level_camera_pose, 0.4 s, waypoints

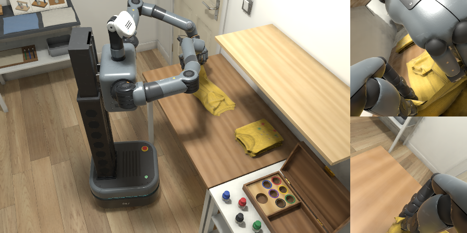R 93 1181 1534, 6 99 -10, -54 12 83, 0, tips 14 40 124, 24 50 125, 6 52 125, -13 47 121. L 188 1182 1596, 12 98 -18, -55 22 80, 0, tips 15 -37 125, 24 -51 125, 6 -51 126, -13 -48 121. Base. Camera 1300, 2 72 69, 100 -3 0
R523795633506599490446512583000t500500500i500500500m500500500r500500500 L547795649512598482445522580000t500500500i500500500m500500500r500500500 B500500500

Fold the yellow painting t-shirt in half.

R527791627506599490446512583000t508539479i498477488m500488494 L551792643509599487444515582000t507457477i498524487m500515492r500499500
